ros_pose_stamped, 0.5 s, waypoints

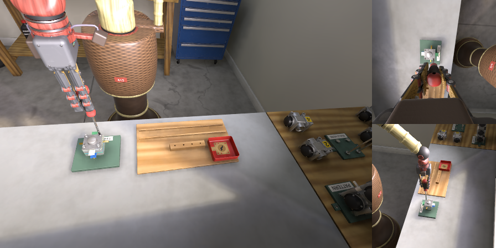R 588 -17 251, 0 0 -100, -99 -17 0, 31. Camera 952 172 601, -61 17 -77, 12 98 13
pose: {position: {x: 0.5879, y: -0.0167, z: 0.2508}, orientation: {x: 0.764, y: -0.646, z: 0.001, w: 0.001}}
gripper: {position: 0.0306}

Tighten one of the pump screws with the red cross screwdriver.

pose: {position: {x: 0.5862, y: -0.0130, z: 0.2502}, orientation: {x: 0.272, y: -0.962, z: 0.002, w: -0.002}}
gripper: {position: 0.0215}
